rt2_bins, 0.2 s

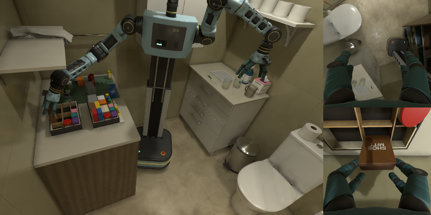R 404 -662 129, 22 -42 -88, 90 45 1, 69, tips 19 -42 131, 19 42 131, -19 36 131, -19 -37 131. L 326 464 459, 0 0 -100, 0 -100 0, 112, tips 19 66 131, 19 -66 131, -19 -66 131, -19 66 131. Base. Camera 1164 -81 863, -77 8 -64, 0 99 13

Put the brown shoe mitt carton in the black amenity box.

0 128 128 120 128 128 128 133 128 129 128 128 126 128 128 126 128 128 130 128 128 128 128 128 128 128 0 128 128 128 128 128 128 128 128 128 128 128 128 128 128 128
